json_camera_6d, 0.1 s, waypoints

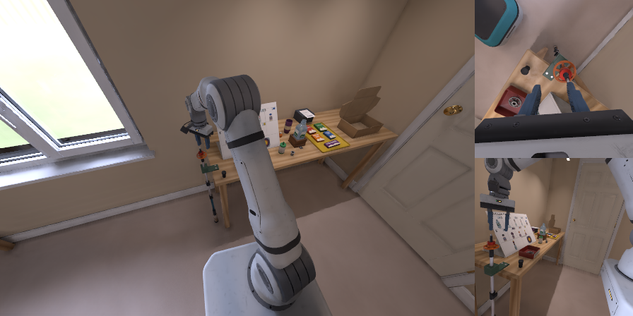R -173 -68 811, -1 69 72, -88 -35 33, 44. Camera 749, 0 -70 -71
{"arm": {"position": [-0.173, -0.068, 0.811], "rotation": [-0.482, 0.627, -0.612, -0.876, -0.352, 0.329], "gripper": 0.044}}

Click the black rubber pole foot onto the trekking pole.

{"arm": {"position": [-0.146, -0.050, 0.814], "rotation": [-0.331, 0.678, -0.657, -0.944, -0.241, 0.227], "gripper": 0.044}}
